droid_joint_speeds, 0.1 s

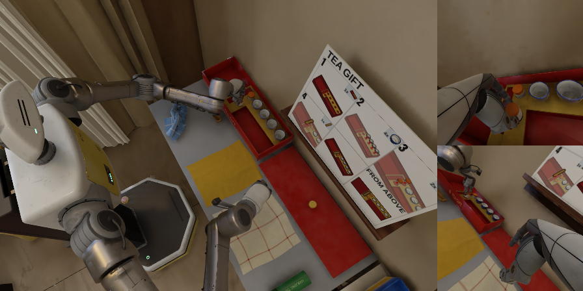R joints 33 88 -58 136 25 -40 66, 540 -307 183, 16 6 -99, 92 34 17, 35, tips 13 16 134, 16 86 136, 7 47 80, -11 43 71. L joints 43 22 -46 87 10 -90 88, 732 134 70, 7 -12 -99, -82 -57 1, 15, tips 15 -29 134, 17 -72 136, 7 -48 68, -11 -47 60. Torso joints 761. Base. Camera 364 -469 1169, 14 37 -92, 88 -48 -6

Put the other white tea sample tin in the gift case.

[0.00, 0.00, 0.00, 0.00, 0.00, 0.00, 0.00, 0.67, 0.000, 0.000, 0.000, 0.000, 0.000, 0.000, 0.000, 0.000, 0.000, 0.000, 0.000, 0.000, -0.01, 0.00, 0.00, -0.02, -0.01, 0.02, 0.00, 1.00, 0.000, 0.000, 0.000, 0.000, 0.000, 0.000, 0.000, 0.000, 0.000, 0.000, 0.000, 0.000, 0.000, 0.000, 0.000, 0.00]
